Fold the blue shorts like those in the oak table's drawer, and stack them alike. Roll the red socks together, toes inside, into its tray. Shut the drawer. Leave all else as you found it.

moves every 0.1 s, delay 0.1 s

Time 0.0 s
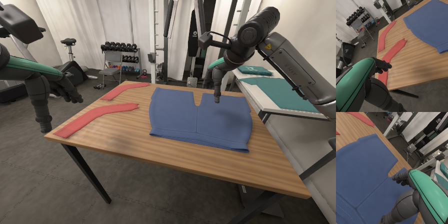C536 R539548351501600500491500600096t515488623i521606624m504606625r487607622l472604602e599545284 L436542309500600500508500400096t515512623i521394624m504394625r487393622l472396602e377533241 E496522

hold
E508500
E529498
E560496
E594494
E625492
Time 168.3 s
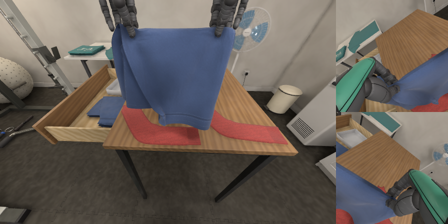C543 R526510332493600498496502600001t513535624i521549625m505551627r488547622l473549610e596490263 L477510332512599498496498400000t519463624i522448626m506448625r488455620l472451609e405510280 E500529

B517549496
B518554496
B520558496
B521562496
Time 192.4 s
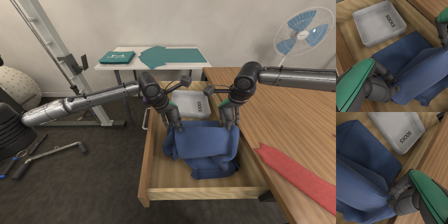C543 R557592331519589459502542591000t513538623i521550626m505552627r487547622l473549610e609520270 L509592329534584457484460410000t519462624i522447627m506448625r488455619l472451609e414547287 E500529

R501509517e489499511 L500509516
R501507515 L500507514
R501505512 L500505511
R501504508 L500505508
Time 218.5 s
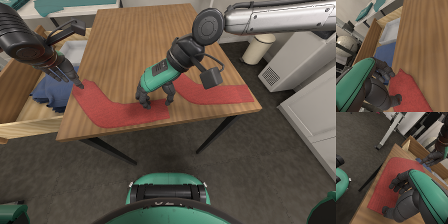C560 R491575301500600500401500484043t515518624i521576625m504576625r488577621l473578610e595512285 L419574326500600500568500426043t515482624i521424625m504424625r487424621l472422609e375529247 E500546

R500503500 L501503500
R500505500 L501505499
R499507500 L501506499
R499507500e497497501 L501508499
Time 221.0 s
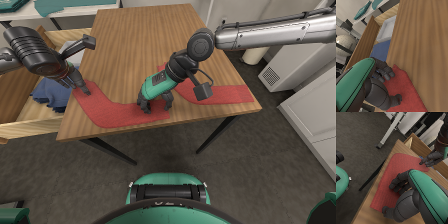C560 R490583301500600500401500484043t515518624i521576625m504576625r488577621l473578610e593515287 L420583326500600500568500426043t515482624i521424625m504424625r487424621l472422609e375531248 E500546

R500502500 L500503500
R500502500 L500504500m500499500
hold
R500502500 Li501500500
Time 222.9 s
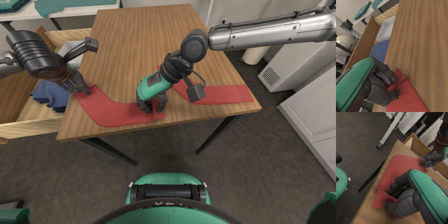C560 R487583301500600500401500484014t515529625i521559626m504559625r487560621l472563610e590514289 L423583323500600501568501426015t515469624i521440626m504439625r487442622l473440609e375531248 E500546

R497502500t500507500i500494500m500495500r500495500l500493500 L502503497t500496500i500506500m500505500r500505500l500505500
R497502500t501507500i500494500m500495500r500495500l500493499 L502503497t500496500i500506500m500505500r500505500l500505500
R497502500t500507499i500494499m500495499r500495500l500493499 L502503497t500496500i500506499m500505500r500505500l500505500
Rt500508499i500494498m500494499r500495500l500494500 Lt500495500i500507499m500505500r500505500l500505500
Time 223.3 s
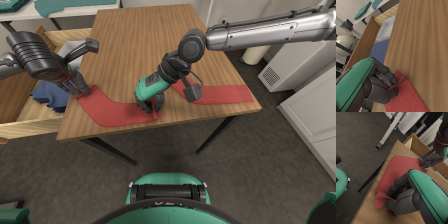C560 R486583301500600500401500484002t515535625i521552626m504553626r487553622l472555609e589514290 L423583323500600501568501426004t515465624i521446626m504445625r487448622l472446609e375531248 E500546

Rt500504499m500494500r500495500l500495500 Lt500495500i500506499m500505500r500504500
Rt501511497i500495499m500498499r500496500 Lt500494500i500506498m500505500
Rt503528489i498486495m501494496 Lt500498499i499503499m500505500
Rt506541478i497478489m501490493 Lt501488496i499508497m500503498
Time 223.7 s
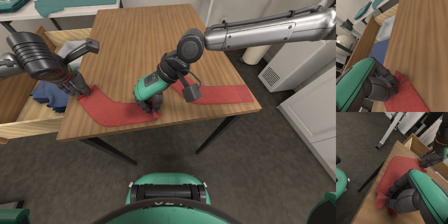C560 R485583301500600500401500484000t515536625i521551626m504550626r487548622l472549609e589514290 L423583322500600501568501426000t515463626i522448626m504449626r487452622l472451609e375531248 E500546

Rt507545474i498475487m501488493 Lt503472488i497517493m500507496
Lt506458478i497524488m501510494
Lt506456475i494525487m501511494
Rt506545474i497474486 Li492523488
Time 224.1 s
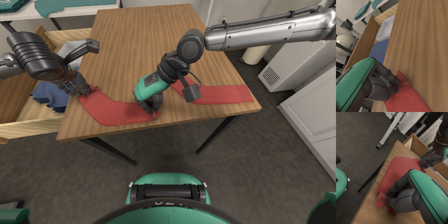C560 R485583301500600500401500484000t515538625i521551626m502548624r487547622l472549609e589514290 L424583322500600501568500426000t515460624i524450626m504450625r487453622l472451609e375531248 E500546

Rm503490495 Lt507459475i495526486
Lt508458475i495527486m502512494
hold
Ri496472486m503490495
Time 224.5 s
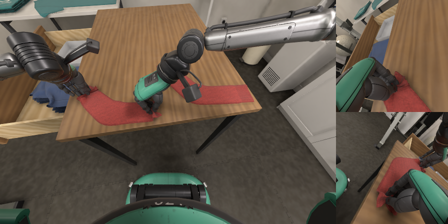C560 R485583301500600500401500484000t515539625i521552626m502547624r487547622l472549609e589514290 L424583322500600501568501426000t515459624i523449626m507449626r487453622l472451609e375531248 E500546

hold
R500502500t506544474
Rt506545474
hold
R500500500 L500501500
R500496500m503489494 L500497500
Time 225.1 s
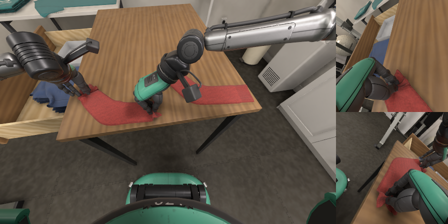C560 R485583301500600500401500484000t515539625i522552626m502547624r487547622l472549609e589514290 L424583322500600501568500426000t516459624i523449626m508450626r487453622l472451609e375531248 E500546

R500489500 L500491500
R500482500 L500483500
R500478499e502488496 L500477499
R500477499 L500476499
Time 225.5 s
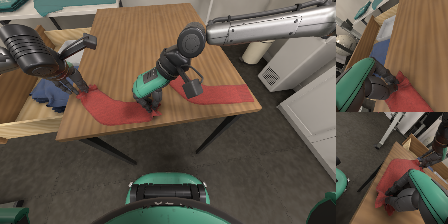C560 R485578301500600500401500484000t515539625i522552626m503547625r487547622l472549609e590512288 L424578322500600500568500426000t516459624i523449626m508450626r487453622l472451609e375530248 E500546

R500476500 L501477500e501492503
R501477500 L502478501
R504479500500501500500 L504478501
R507479501 L507479501
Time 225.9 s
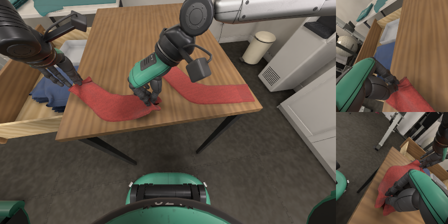C560 R486567300500600500401500485000t515539625i522552626m503547625r487547622l472549609e591508286 L425567322501600500568500426000t516459624i523449626m508450626r487453622l472451609e376527249 E500546

R510480501 L510480502500501501500
R513480501e510494491 L514481503
R517481502500501500500 L517482504
R519482503 L520482505500501500500
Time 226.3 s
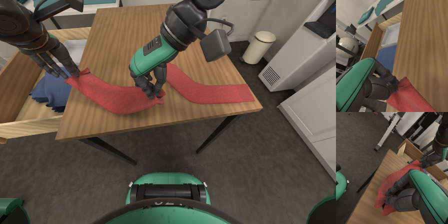C560 R491560302500600501401500486000t515539625i522552626m503547625r487547622l472549609e596506283 L430560323500600500567500426000t516459624i523449626m508450626r487453622l472451609e378525255 E500546

R521484503499501500500 L522484505
R522485503 L523485506
R520487503 L521488505500501500500
R516491502 L517491504
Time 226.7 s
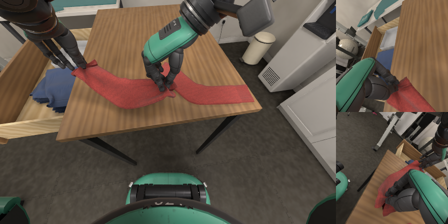C560 R499554303500600500401500487000t515539625i522552626m503547625r487547622l472549609e602507278 L437554325500600501566501425000t516459624i523449626m508450626r487453622l472451609e383522264 E500546

R511494501 L511494502
L505497501
R501499500
hold
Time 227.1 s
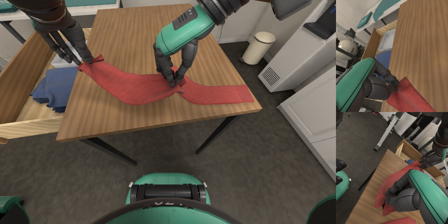C560 R502552303500600500401500487000t515539625i522552626m503547625r487547622l472549609e604508277 L441552326500600500566500425000t516459624i523449626m508450626r487453622l472451609e385522267 E500546

hold
hold
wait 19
R506500500500501500500e505499495 L506500501
R513500500e509500491 L514500502500501500500e509493510
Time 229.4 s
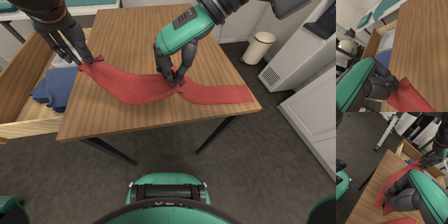C560 R502552303500600500401500487000t516540625i522552626m503547625r487547622l472549609e604508277 L441552326500600501566500425000t516459624i523449626m508450626r487453622l472451609e386522268 E500546

R521500501500501500500e515503486 L523500503e513486514
R527501501500501500500 L529500503500502500500e517480516
R531501501500502500500 L534501503e523476519
R533501501 L536501504500502500500e525475519
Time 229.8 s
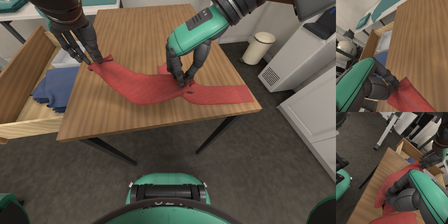C560 R511553304500600500401500489000t516540625i522552626m503547625r487547622l472549609e611510270 L451553328500600500564500423000t516459624i523449626m508450626r487453622l472451609e392515274 E500546

R534500502500502500500 L537500505
R534501501 L536501504500502500500
R534501501500501500500 L536502504
R533501501500501500500 L536501504500502500500
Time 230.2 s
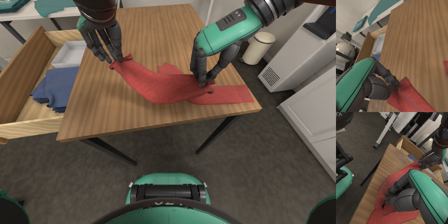C560 R525553305500600500400500491000t516540625i522552626m503547625r487547622l472549609e618515261 L466553330500600500563500422000t516459624i523449626m508450626r487453622l472451609e403510283 E500546

R533501502500502500500e508508488 L537500504500502500500e532475511
R533501501e511507479 L537501504500502500500e533470507
R534500501500502500500 L536499505e533474506
R534501501 L536502504500502500500e534490510
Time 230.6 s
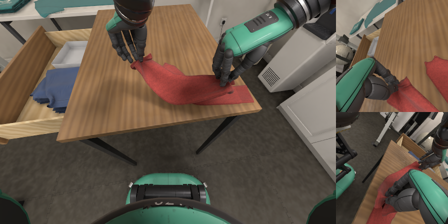C560 R538554306499600500400499493000t516540625i522552626m503547625r487547622l472549609e623519252 L481554332499600500561500421000t516459624i523449626m508450626r487453622l472451609e417502288 E500546

R532500502500502499500 L535500505e531494509
R529501502 L532501504500502499500
R523501501 L525501502
R517500500500501500500 L518500501
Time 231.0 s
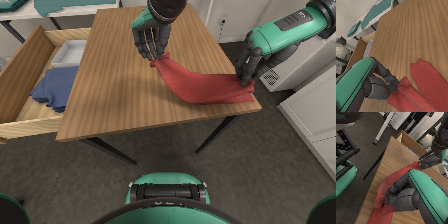C560 R552554307500600500400500496000t516540625i522552626m503547625r487547622l472549609e626521246 L495554334500600500559500419000t516459624i523449626m508450626r487453622l472451609e429500291 E500546

R509499500 L509500501500501500500
hold
L500500500
hold
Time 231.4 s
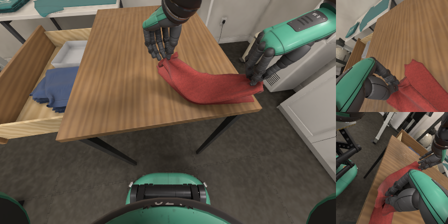C560 R554554307500600500400500496000t516540625i522552626m503547625r487547622l472549609e626522244 L498554335500600500559500419000t516459624i523449626m508450626r487453622l472451609e431500291 E500546

hold
hold
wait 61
R500503500 L500502500
R500506500 L501506500
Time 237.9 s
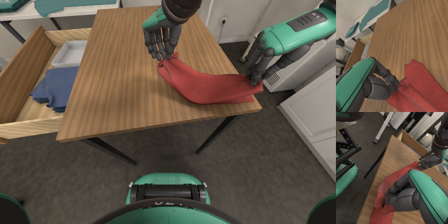C560 R554555307500600500400500496000t516540625i522552626m503547625r487547622l472549609e626522244 L498555335500600500559500419000t516459624i523449626m508450626r487453622l472451609e431500292 E500546

R501511501 L501510501
R502513503 L502513503
R503514505 L502514505
R503513507 L504514507
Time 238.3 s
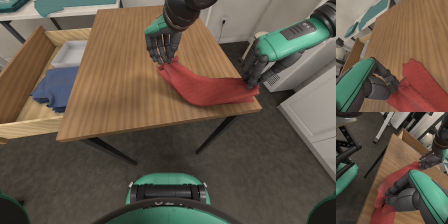C560 R555559308500600500400500496000t516540625i522552626m503547625r487547622l472549609e626523244 L498559336500600500558500419000t516459624i523449626m508450626r487453622l472451609e432503293 E500546

R505513510 L505512510
R506513512 L506512512
R506513512 L506513512e509505503
R506513511 L506513511e510505503
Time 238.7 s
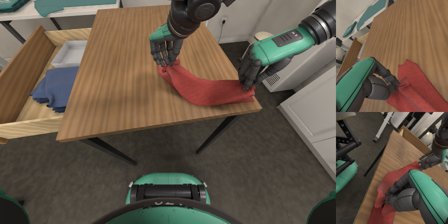C560 R557565312500600500400500496000t516540625i522552626m503547625r487547622l472549609e626524246 L501565340500600500559500419000t516459624i523449626m508450626r487453622l472451609e435506294 E500546

R505513510 L505513510e507507503
R504515509 L504515508e507507503
R504516508 L504516508
R504516507 L504516507
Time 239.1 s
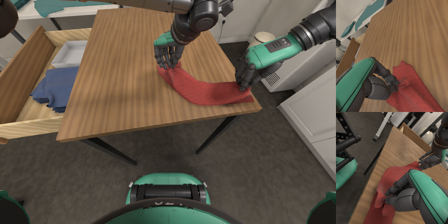C560 R559571317500600500400500496000t516540625i522552626m503547625r487547622l472549609e625524248 L503571344500600500559500419000t516459624i523449626m508450626r487453622l472451609e439508295 E500546

R503516506 L503516506
R502516505 L503516505
R502516504 L502515504
R503514503 L502514503
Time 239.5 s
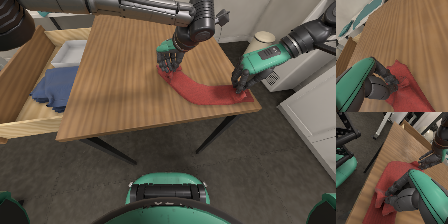C560 R560578319500600500400500496000t516540625i522552626m503547625r487547622l472549609e625525250 L504578347500600500558500419000t516459624i523449626m508450626r487453622l472451609e441512297 E500546

R502511502 L501511502
R501508501 L501509501
R500504501
hold
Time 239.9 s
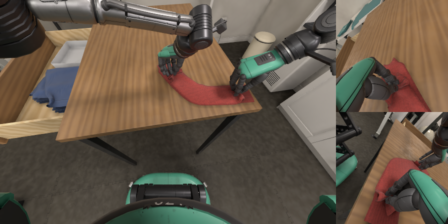C560 R561581319500600500400500496000t516540625i522552626m503547625r487547622l472549609e625526250 L504581347500600500558500419000t516459624i523449626m508450626r487453622l472451609e441514297 E500546

hold
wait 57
R501502500t505543475i496473486m502490494r500501500l500501500 L499502502t505461477i495525487m497512493r500499500
R503504500t503524488i498489494m501503498r499510501l498508502 L499504503t502479489i497508496m497501497r499490501l498492501
R504504500t500493499i499512500m501522501r499521502l498524502 L498504503t500510500i499485501m496482500r499479502l498477502
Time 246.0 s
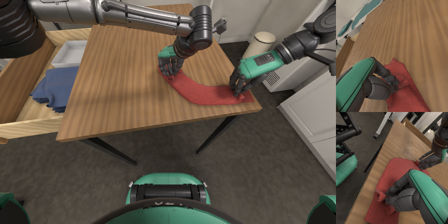C560 R561581320500600500400500496000t515540625i522553626m503547625r487548622l472549609e625526250 L504581348500600500558500419000t516459624i523448626m508449626r487452622l472450609e441514297 E500546

R503502500t500473500i499522499m500531502r499527500l501531500 L498502503t499529501i500476500m497472500r500473501l500470500
R503500500t500468500i498526498m501526500r501519499 L497502503t501532501i499473499m498474500r501481499
R503500500t500477500i499524498m501515499 L497502503t500526499i498475497m499479499
R504500501t500492500i499513499m501507499r501507499l501504499 L497501503t501516498i498482497m499486499r501493499l501495499
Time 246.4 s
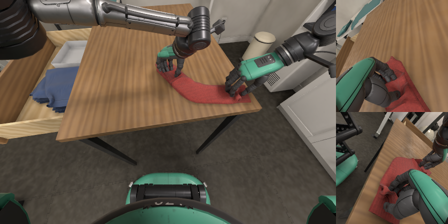C560 R562582320500600500400500496046t515516624i521576625m504577625r487575622l472580610e625527250 L503582349500600500558501419044t515483625i521426626m504423625r487425622l471421610e441515297 E500546

R503500501t500499500i500502500m500502500 L497501503i499487498m500495500
R503499500t500501500i501496501r500504500 L498500503t500502500i500496500m500499501r500498500l501500500
R503499499 L498500503t500481500i501511502m501505501r500501500l501502500
R504499499t500501500 Lt502464495i501522500m501509499
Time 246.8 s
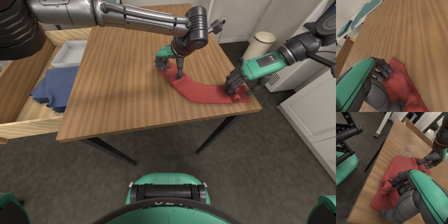C560 R564582320500600500400500496054t515513624i521582625m504581625r487580621l473583609e625527249 L502582350500600500558500419065t515493623i520412623m504415625r488420622l472418609e440515297 E500546

R503500500i500499500 L498500502t504453487i500527497m501512498
R503500500 L498500503t503467489i500521496m500512498r500504500l500504500
R503500500 L498500504t500489497i500511498m500509499r500509500l500509500
R504500500 L498500503t499505504i500504500m500506500r500511500l500511500
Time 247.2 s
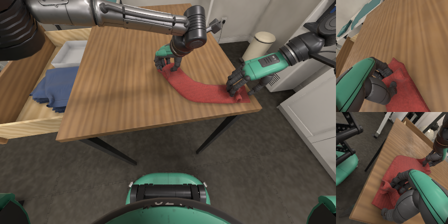C560 R565582320500600500400500496052t515513624i521580625m504581625r487581622l473583609e625527249 L501582351500600500558500419004t518451616i521436623m504428623r488423622l473422609e440515297 E500546

R504500500 L498500502t498510505i500502501m500502501r500510500l500509500
R503500500 L498499502t498511505i500500501r500507500l500506500
R503499500 L498499502t499509503m500500501l500504500
Lt499506502i500498501r500503500
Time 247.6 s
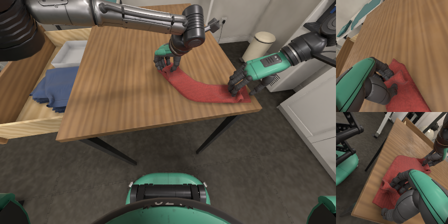C560 R566582320500600500400500496052t515513624i521580625m504581625r487581622l473583609e625527248 L500582352500600500558500419012t516461621i521438624m504432624r488435622l473433610e440515297 E500546

L499500501t500505502l500502500
L500500500t500504502i500498501m500500501
hold
Lt500503501r500501500l500501500
Lm500501500
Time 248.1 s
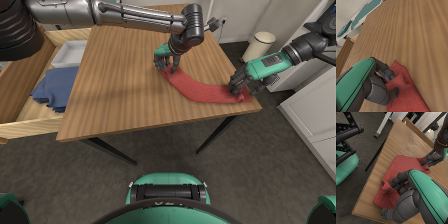C560 R567582320500600500400500496052t515513624i521580625m504581625r487581622l473583609e625527248 L500582352500600500558500419018t516467624i521435625m504432625r488438622l472436610e440515297 E500546

Ll500501500
R500498500 L500497500t499511501i500494500m500498500r500491500l500491500e500496499
R500495500 L500492500t499519500i500489500m500492500r500487500l500486500e501494499
R500490500 L500484500t499525500i500486500m500488500l499483500e499491498
R500485499e500494499 L500478500t500514500r500488500l500489499e498488497
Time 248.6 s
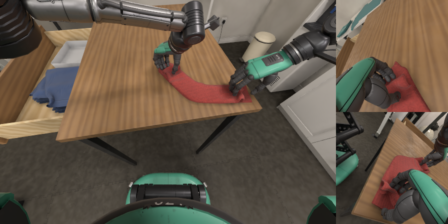C560 R567579320500600500400500496052t515513624i521580625m504581625r487581622l473583609e625527248 L500578352500600500558500419050t514488624i521423625m504423625r488426622l472420610e440513297 E500546

R500481499 L498475499t500503500
R500478500500501500500 L494475497i500498500
R499478501500502500500 L488477495
R498477504500503500500 L481478492
